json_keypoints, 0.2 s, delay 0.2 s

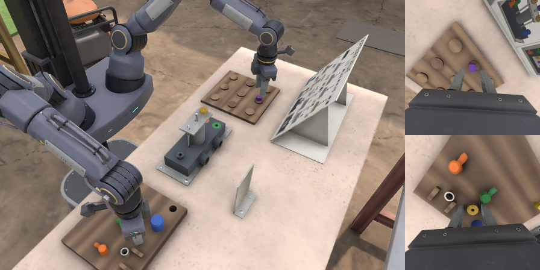R 556 -350 41, 0 0 -100, -77 64 0, 40. L 580 319 71, 0 0 -100, 71 -70 0, 37. Base. Camera 890 -570 806, -36 57 -73, 84 54 1
{"right": {"points": [555.5, -349.9, 161.2, 578.7, -368.8, 41.2, 532.6, -330.9, 41.2]}, "left": {"points": [580.6, 319.5, 191.3, 600.7, 299.3, 71.3, 560.2, 339.6, 71.3]}, "base": [0.0, 0.0, 0.000]}

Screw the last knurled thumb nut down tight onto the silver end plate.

{"right": {"points": [555.2, -350.3, 160.8, 568.1, -360.6, 40.8, 542.9, -339.8, 40.8]}}
